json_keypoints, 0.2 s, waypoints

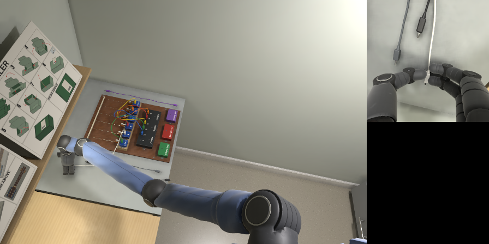R 930 -560 8, 8 2 -100, -27 96 0, 3, tips 0 -14 158, 15 11 160, -15 11 160. Base. Camera 391 41 1557, -1 -56 -83, -98 -16 12
{"arm": {"points": [920.7, -562.6, 127.8, 933.4, -571.1, 8.2, 927.3, -549.0, 8.2], "thumb": [0.0, -14.1, 158.5], "index": [15.2, 11.4, 159.7], "middle": [-15.2, 11.1, 159.9]}, "base": [0.0, 0.0, 0.000]}

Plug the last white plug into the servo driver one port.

{"arm": {"points": [920.9, -561.6, 138.5, 933.2, -568.7, 18.9, 927.9, -549.5, 18.9], "thumb": [0.0, -11.0, 156.5], "index": [15.2, 9.4, 158.6], "middle": [-15.2, 7.5, 158.3]}}
